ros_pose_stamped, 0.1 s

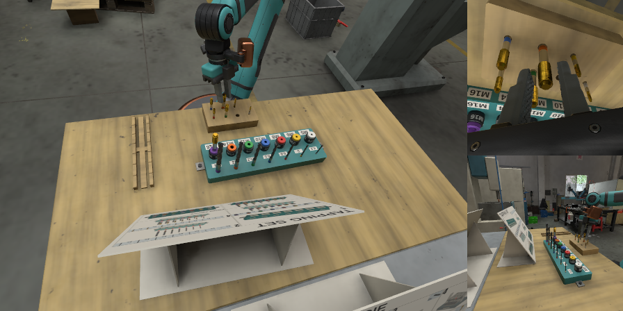R 230 -143 87, 24 8 -97, -34 94 0, 27. Camera 751 -438 627, -46 33 -83, 45 89 11
pose: {position: {x: 0.2302, y: -0.1427, z: 0.0871}, orientation: {x: -0.172, y: 0.976, z: 0.021, w: 0.128}}
gripper: {position: 0.0270}

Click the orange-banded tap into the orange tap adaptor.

pose: {position: {x: 0.2302, y: -0.1427, z: 0.0862}, orientation: {x: -0.172, y: 0.976, z: 0.021, w: 0.128}}
gripper: {position: 0.0000}
